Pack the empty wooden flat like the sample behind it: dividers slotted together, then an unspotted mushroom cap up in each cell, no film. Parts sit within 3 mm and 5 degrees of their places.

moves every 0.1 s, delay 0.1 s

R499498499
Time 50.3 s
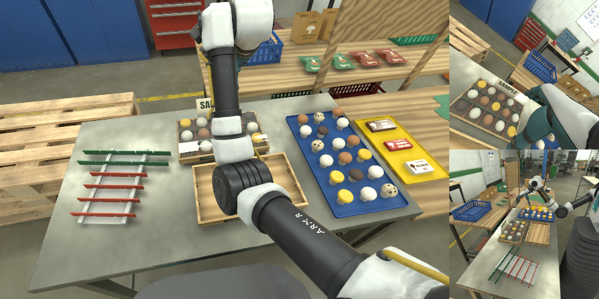C551 R506588389500600500486500599096t515488623i521606624m504606625r487607622l472604602e510592307 E493550

R499501499
R499508499e500510500
R499517498e500519500
R499526498e500526500
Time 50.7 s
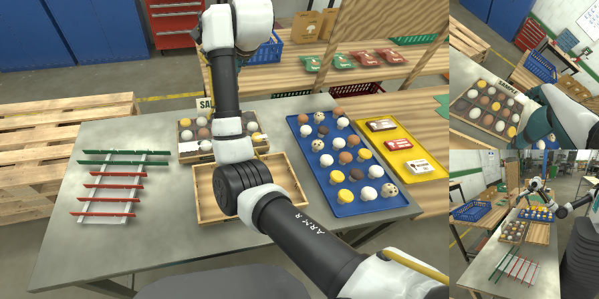C551 R506588389500600500486500599096t515488623i521606624m504606625r487607622l472604602e510591307 E493550

R499524499e500525500
R499520499e499523501
R499517499e499521502
R499515498e499520503
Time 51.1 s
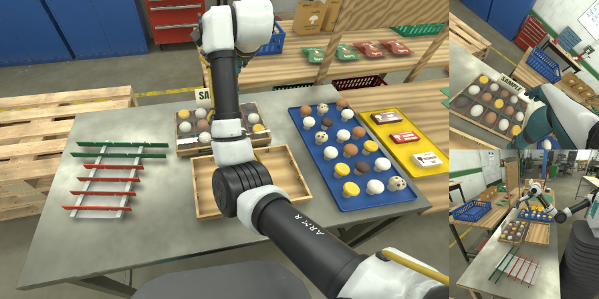C551 R507590388500600500486500599096t515488623i521606624m504606625r487607622l472604602e510592305 E493550

R499510498e499516505
R499502498
hold
hold
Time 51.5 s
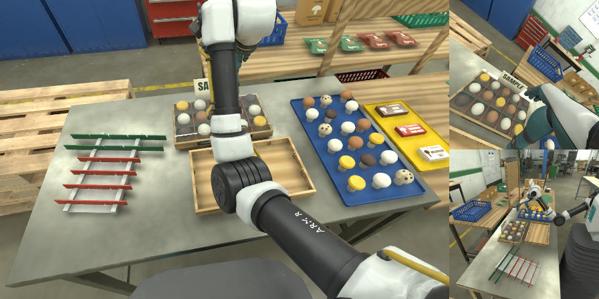C552 R507587386500600500486500599096t515488623i521606624m504606625r487607622l472604602e509592305 E493551

hold
hold
E494499
E473496
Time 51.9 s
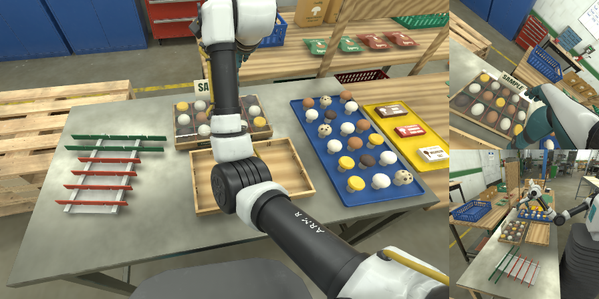C552 R507587386500600500486500599096t515488623i521606624m504606625r487607622l472604602e509592306 E493550

E441492
E409488
E390486
E390486
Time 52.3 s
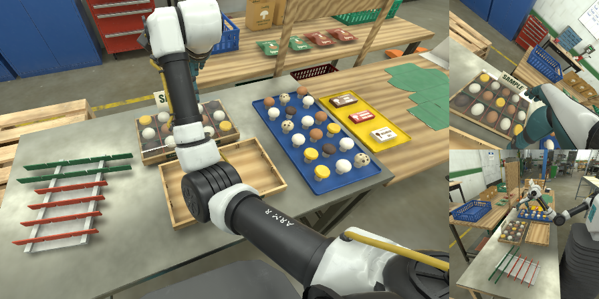C550 R470588382500600500463500593096t515488623i521606624m504606625r487607622l472604602e492592305 E479549

E411488
E445493
hold
hold
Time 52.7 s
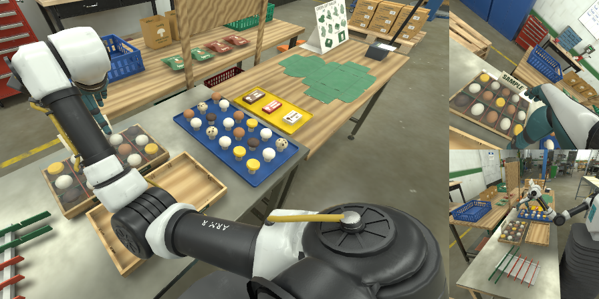C547 R420588361500600500433500574096t515488623i521606624m504606625r487607622l472604602e468593296 E458546

hold
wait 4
Rr500497501
Ri501500500m501500500r500476499l501488505
Ri502500500m502500500r501442481l505457504
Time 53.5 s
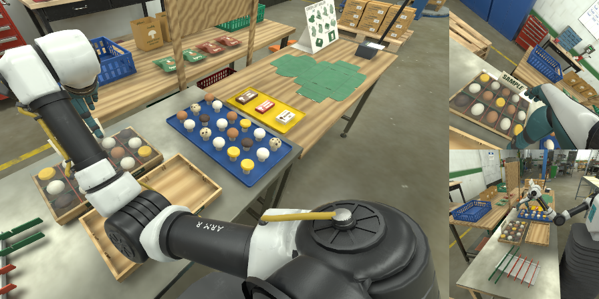C547 R418588360500600500431500573096t515488623i521606624m504606625r487605622l472604602e467593295 E457546

Rr502439455l507437481
Ri502500500r502460450l506449455
Rr502487466l502476457
Rl500497475
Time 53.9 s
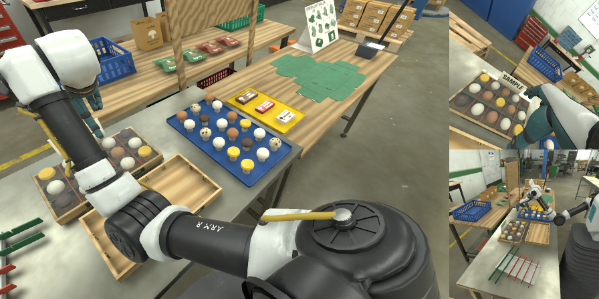C547 R418588360500600500431500573096t515488623i523605624m506606625r489540577l479538576e467593295 E457546

Rl500500494
Rr500501495l501501496 B500501500
Rl501501497 B499504500
R499498498r500500498l501500498 B498511501
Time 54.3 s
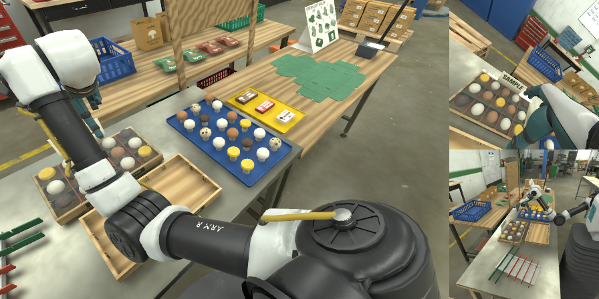C547 R418588360500600500431500573096t515488623i524605624m506606625r490540568l479539561e467593295 E457546

Rr500500499l500500499 B497519502
B496526502
B495532502
B494539503
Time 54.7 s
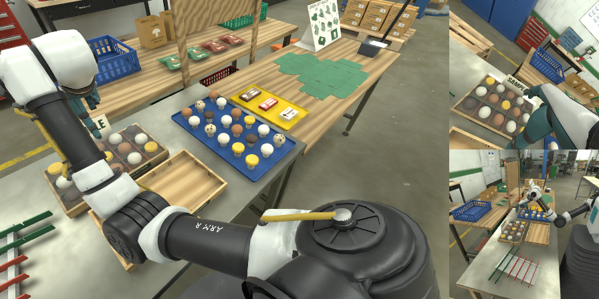C547 R417588359500600500431500573096t515488623i524605624m506606625r490540567l479539559e467593295 E457546

B493544504
B492549504
B491554504
B490557505
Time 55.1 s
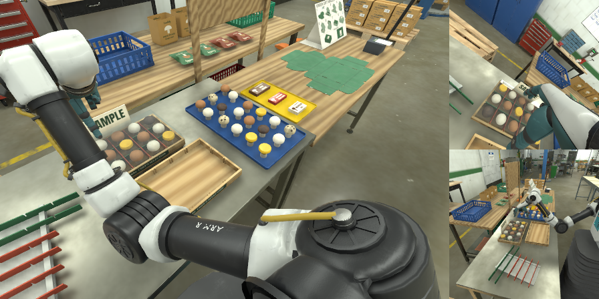C547 R417588359500600500431500573096t515488623i524605624m506606625r490540566l479539559e468593297 E457546

B489560505
B489562505
B490563505
B490562505
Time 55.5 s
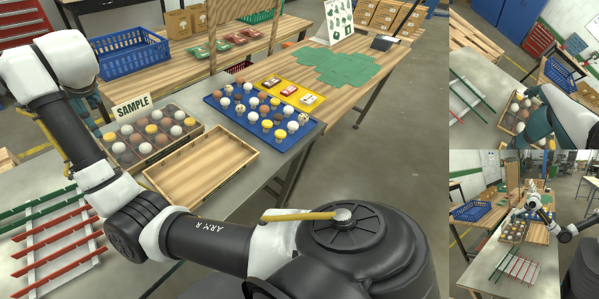C547 R418588359500600500431500573096t515488623i524605624m506606625r490540566l479539559e469593298 E457546

B490564505
B490562505
B490559505
B490556505
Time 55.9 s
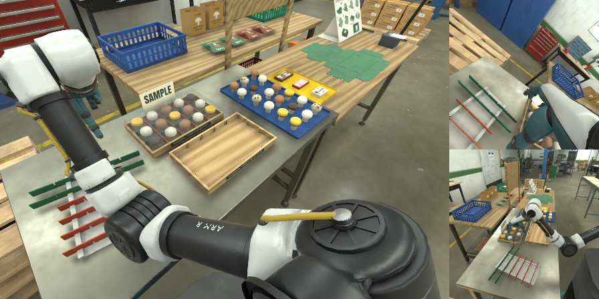C547 R418588360500600500431500573096t515488623i524605624m506606625r490540566l479539559e469593298 E457546

B491553504
B492548504
B493543504
B494537503
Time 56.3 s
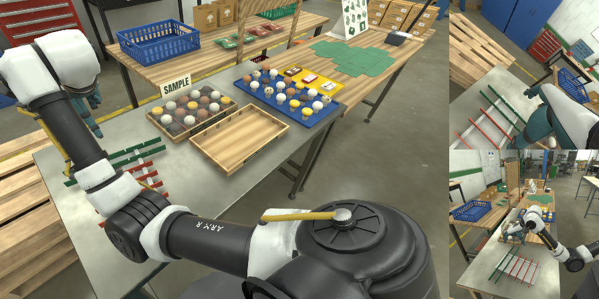C547 R418588360500600500431500573096t515488623i524605624m506606625r490540566l479539559e469593298 E457546

B495530502
B496524502
B497518502
B498510501
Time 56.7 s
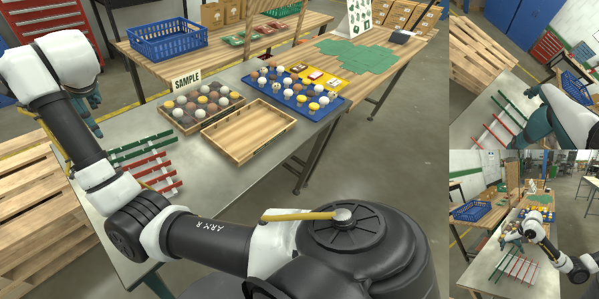C547 R418588360500600500431500573096t515488623i524605624m506606625r490540566l479539559e468593297 E457546

hold
hold
hold
hold
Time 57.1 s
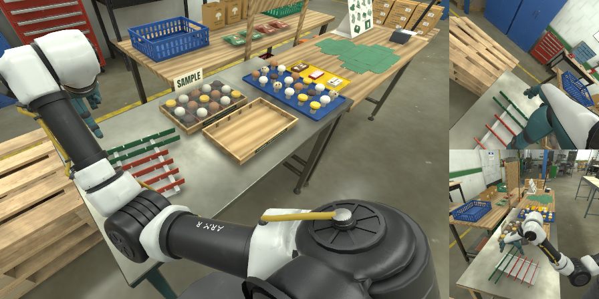C547 R418588360500600500431500573096t515488623i524605624m506606625r490540566l479539559e467593295 E457546

hold
hold
R500509504t500509501i500488501m500491500
R502521512t500512501i500485501m500488500
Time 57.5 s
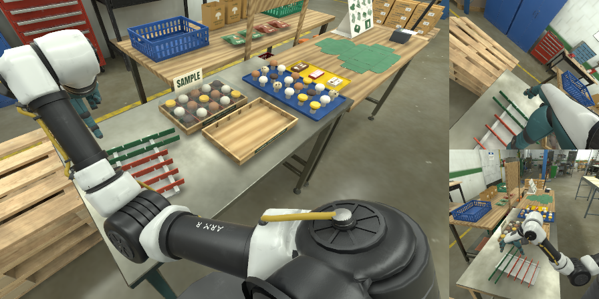C547 R418588360500600500431500573096t515488623i524605624m506606625r490540566l479539559e467593295 E457546

R505535521500502500500t500512501i500487500m500488500
R505542525501505501500t500512500i500489500m500488500
R505547527501507501500t500513500i500488500m500488500
R504548527502508501500t500513500i500487500m500488500
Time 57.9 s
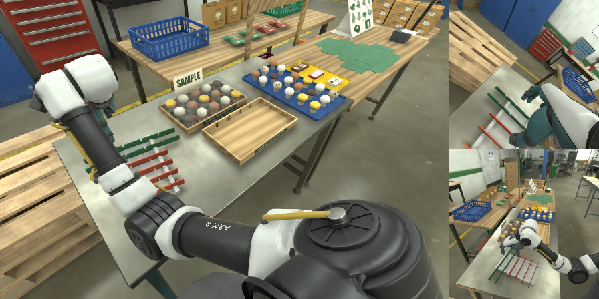C547 R419604369499600500434500576070t515503624i524587625m506590625r490540566l479539559e472599298 E457546

R505547527502508501500t500512500i500488500m500488500
R505548527502508501500t500511500i500488500m501488500
R505547526502508501500t500510500i500489500m501488500
R504546523502507500500t500509500i500495500m500489500
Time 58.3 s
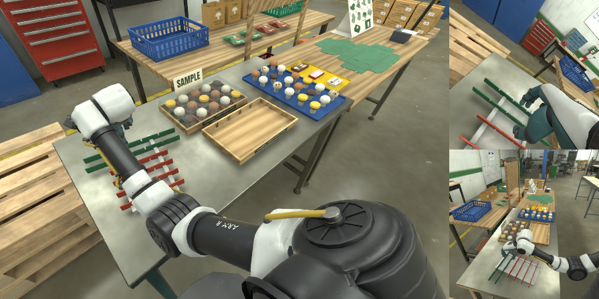C547 R421625381499600502443498582040t515518624i524571626m506575625r490540566l479539559e480605301 E457546

R503537517501505500500t500508500i500497500m500495500
R502526509t500503500m500496500
R501513503t500499500m500499500
Rt500503499i500497499m500496499r500501498l500500499
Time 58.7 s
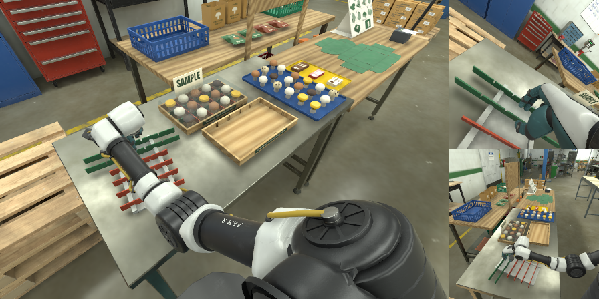C547 R422639388499600502448497586026t515526624i524567626m507567625r490540566l479539559e483607304 E457546

Rt500501500i500499500m500499500r500501500l501500500
Rt500505499i500498499m500498499r500500499
Rt500501500i500501500m500501500r500500501l500500501
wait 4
R500497498
R500496497
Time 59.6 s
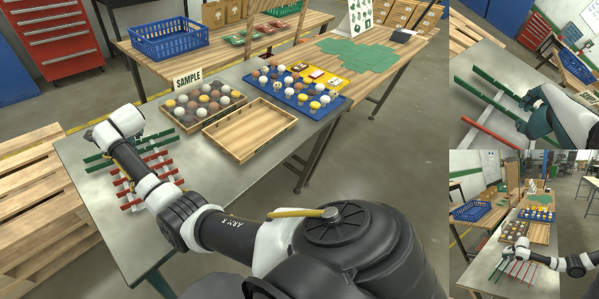C547 R422640388499600503448497586023t515528624i524566625m506566625r490540566l478539560e484607304 E457546

hold
hold
hold
R500508500t500504500i500496500m500496500
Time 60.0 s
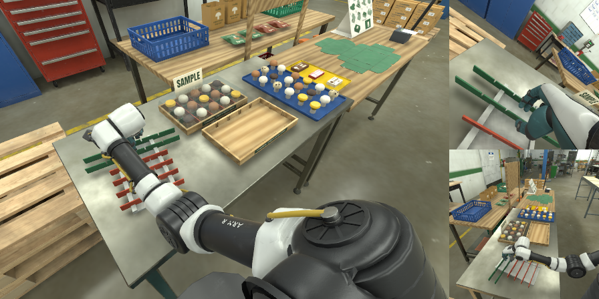C547 R422639387499600503448497586023t515528624i524566625m506566625r490540566l478539560e484607304 E457546

R500517501501500501500
R500518500m500496500
R500511499t500503500i500496500m500496500
R500503499t500503500i500496500m500496500
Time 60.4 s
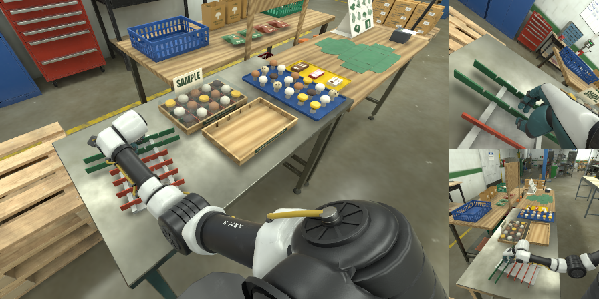C547 R422645388498600503448496585015t515532624i524562625m506562625r490540566l478539560e485608303 E457546

Rm500496500
R500498499t500503500i500496500m500495500
Rt500503500i500496500m500496500
Rt500503500i500496500m500495500
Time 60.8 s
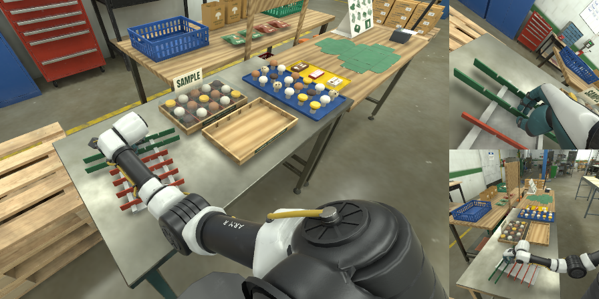C547 R422646388498600503448496586007t515535624i524558625m506557625r490540566l478539560e485608303 E457546

Rt500503500i500496500m500495500
Rt500503500i500496500
Rt500499500m500499500
Rt500504499i499499500m500498499r500500499l501500499
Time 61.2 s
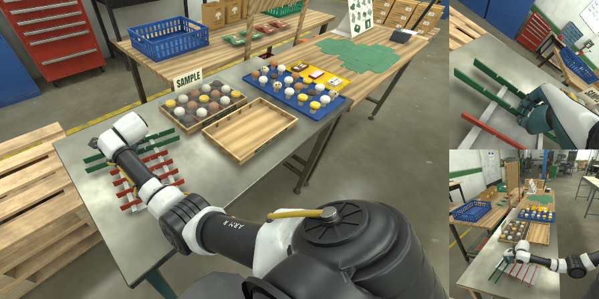C547 R422646388498600504448496586001t515537624i524553625m507553626r490540566l478539560e485608303 E457546

R500494499r500500497l501500497
R500489499t500505499
R500482499r500500497
R500480498499500499500t500503499l500501499
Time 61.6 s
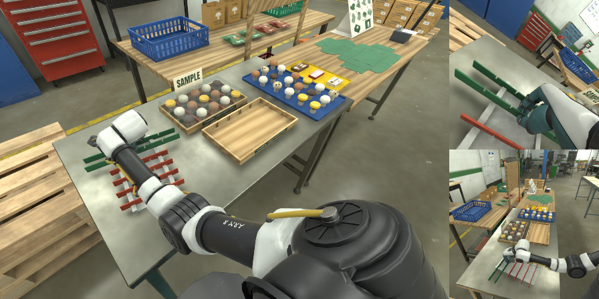C547 R422644388498600504448496586000t515538624i523553626m507553626r490540564l479539557e485608303 E457546

R500480498
R500483498t500502499
R500490498
hold
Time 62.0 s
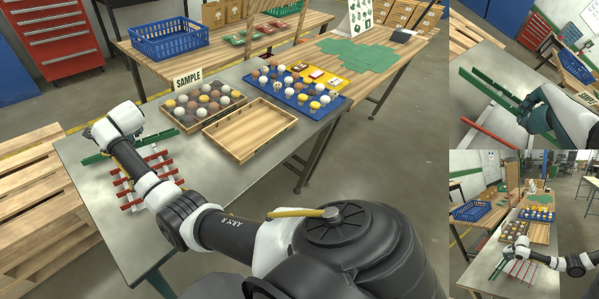C547 R422637388499600503448497586001t515537624i523554626m507552625r490540563l479540556e483607304 E457546

hold
R500498499
Rt500502500
hold
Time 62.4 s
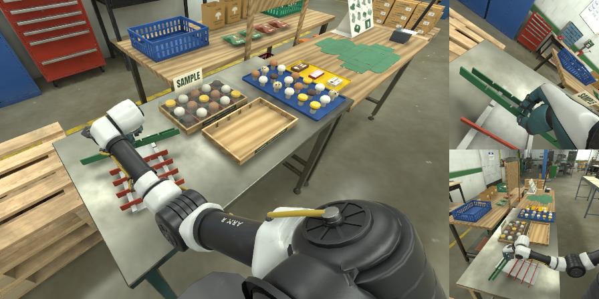C547 R422637388499600503448497586001t515537624i523554626m507552625r490540563l479540556e483606304 E457546

Rr500500501
hold
R502498499
R510498503500499500500
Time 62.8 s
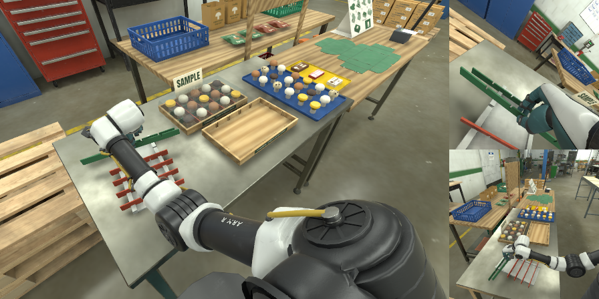C547 R422637388499600503448497586001t515537625i523554626m507552625r490540563l479540556e483606304 E457546

R522498508
R535498515501498501500
R544498519501497501500
R550498521500496501500
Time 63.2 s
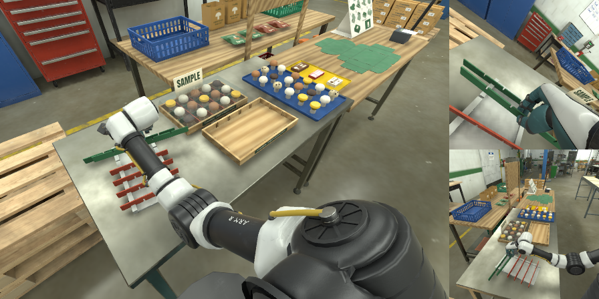C547 R433637393498600503446496584001t515537625i523554626m507552625r490540563l479540556e489609307 E457546

R551498521500496501500
R550498521500496501500
R550498522501495501500
R551497522501495501500
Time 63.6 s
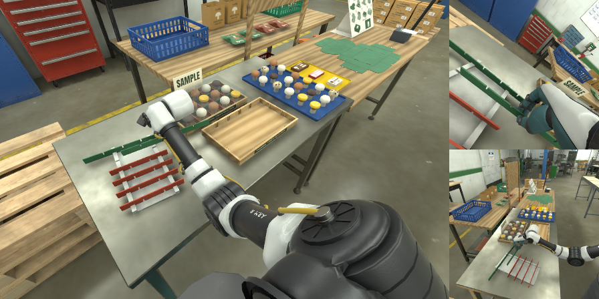C547 R453637402496600503442495581001t515537625i523554626m507552625r490540563l479540556e505613314 E457546

R551498521501496501500
R550498521501496501500
R551499521500495501500
R551498522500495501500
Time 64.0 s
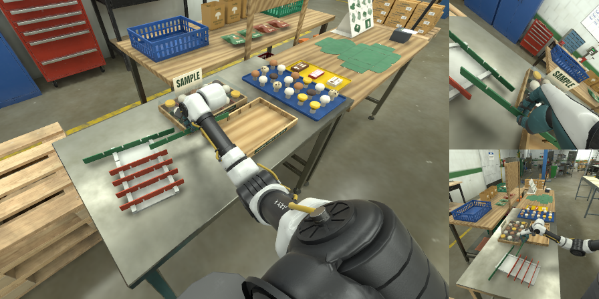C547 R474637412495600504436493577001t515537625i523554626m507552625r490540563l479540556e525612322 E457546

R551497522501496501500
R550498521501496501500
R551498521501496501500
R551498522501495501500
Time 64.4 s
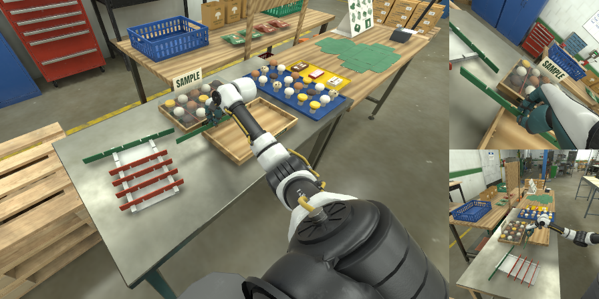C547 R494637421493600504432492573001t515537625i523554626m507552625r490540563l479540556e542605328 E457546

R551498522501495501500
R549499521501496501500
R546501519501497501500
R536503514
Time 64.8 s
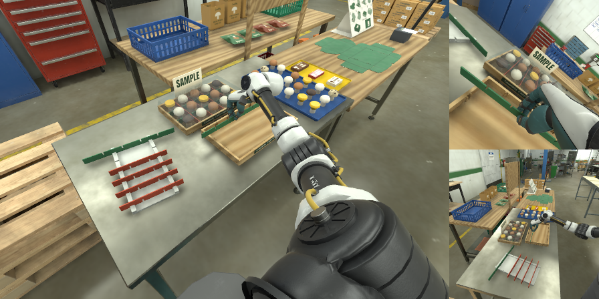C547 R515638431491600505427490568001t515537625i523554626m507552625r490540563l479540556e551595334 E457546

R523504508
R511502503
hold
hold
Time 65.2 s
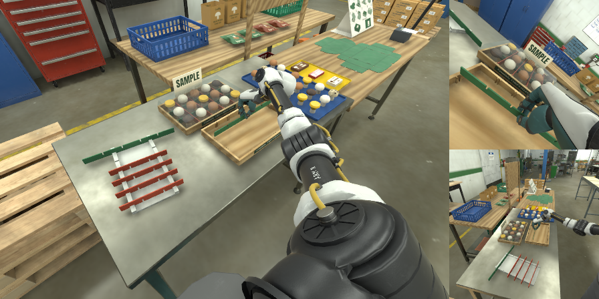C547 R524639435490599505427490567001t515537625i523554626m507552625r490540563l479540556e549589338 E457546

R500498497
hold
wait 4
R499497496
hold
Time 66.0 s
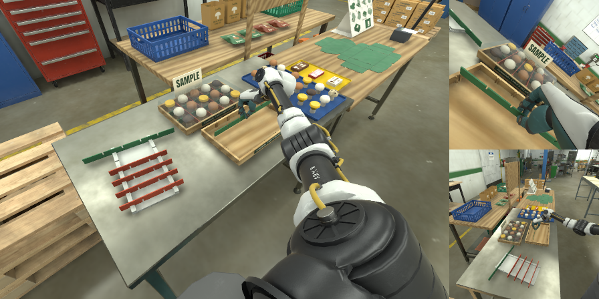C547 R524639435491599505427490567001t515537625i523554626m507552625r490540563l479540556e549589338 E457546

hold
hold
R500498497497500498500
R499499496495499497500
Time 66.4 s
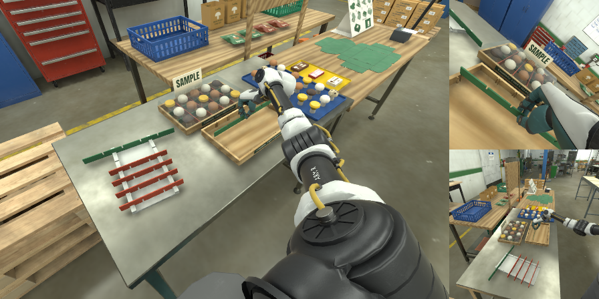C547 R523639435491599505427490567001t515537625i523554626m507552625r490540563l479540556e550590338 E457546

R498502497
R500505497499500499500
R500507497
R500506497
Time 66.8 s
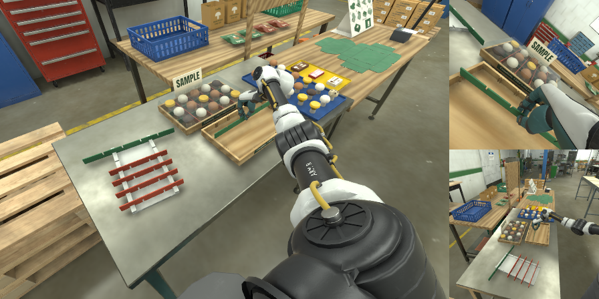C547 R524641434494600500426495567001t515537625i523554626m507552625r490540563l479540556e545587340 E457546

R500504497
hold
hold
hold
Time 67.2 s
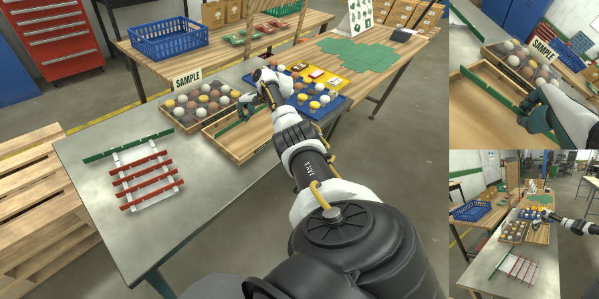C547 R523643434494600500426495567001t515537625i523554626m507552625r490540563l479540556e544587340 E457546

hold
R500493497
R500488497
R500486497
R500487497
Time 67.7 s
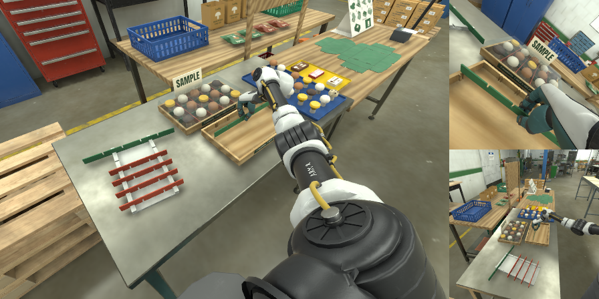C547 R524641434494600500426495567001t515537625i523554626m507552625r490540563l479540556e545588340 E457546

R500491497
hold
hold
hold
hold
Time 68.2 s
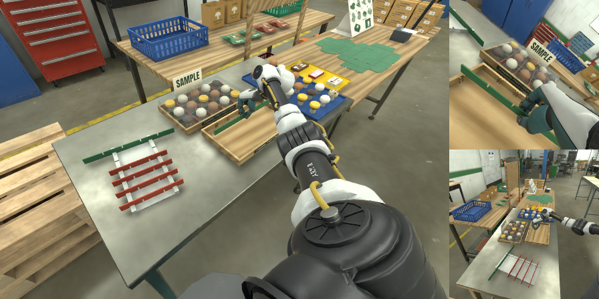C547 R524639434494600500426495567001t515537625i523554626m507552625r490540563l479540556e546588339 E457546

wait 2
R500502498
R500506499
R499509499
R499508499500499500500
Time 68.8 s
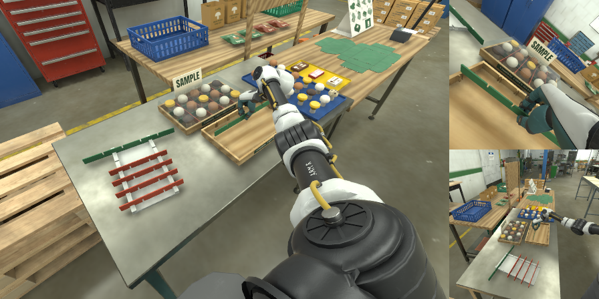C547 R524641435493600500426495567001t515537625i523554626m507552625r490540563l479540556e545587340 E457546

R500508498
R500507497
hold
hold
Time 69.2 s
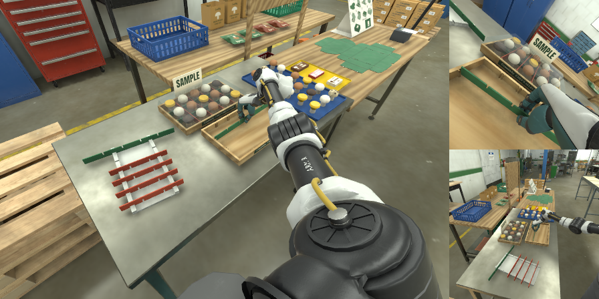C547 R524646435494600500426496567001t515537625i523553626m507552625r490540563l479540556e541584342 E457546

hold
R499498496t499503499l500499501
hold
hold
Rt500503499
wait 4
R500496496
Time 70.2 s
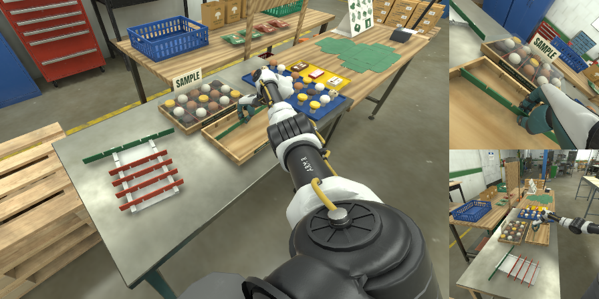C547 R524646435494600500426495567001t515537624i523553626m507552625r490540564l479539557e540584342 E457546

hold
R500497496
hold
hold
R500492496
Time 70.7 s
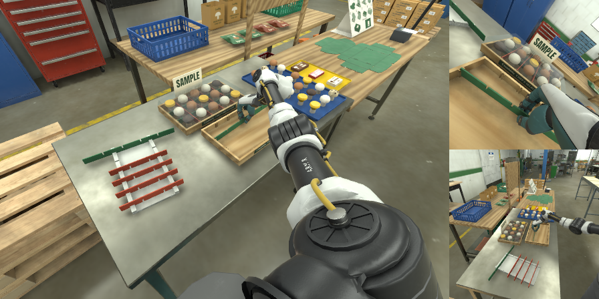C547 R524646435494600500426495567001t515537624i523553626m507552625r490540564l479539557e541585342 E457546

R500488496
R500486496
R500487496
R500491497
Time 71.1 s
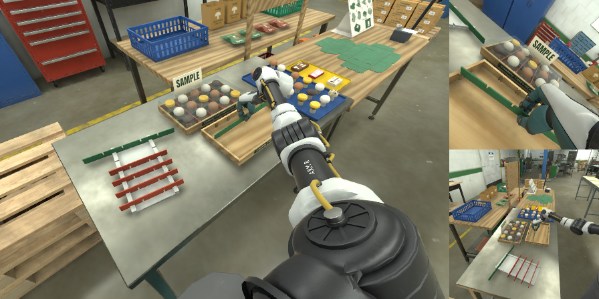C547 R523642434494600500426495567001t515537624i523553626m507552625r490540564l479539557e543586341 E457546

hold
hold
hold
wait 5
R501497498
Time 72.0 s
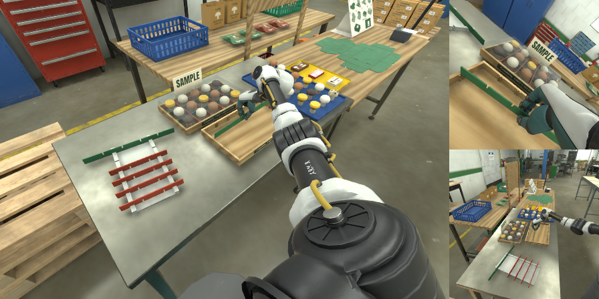C547 R523641434494600500426495567001t515537624i523553626m507552625r490540564l479539557e544586340 E457546

hold
hold
hold
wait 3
R500503496499501502500
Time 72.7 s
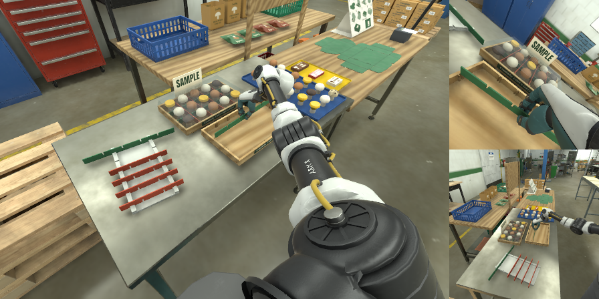C547 R524641435494600500426495567001t515537624i523553626m507552625r490540564l479539557e544586341 E457546

R500507496498501504500
R500509497499501504500
R499507497e485477511
R499504495500500500500e490484507
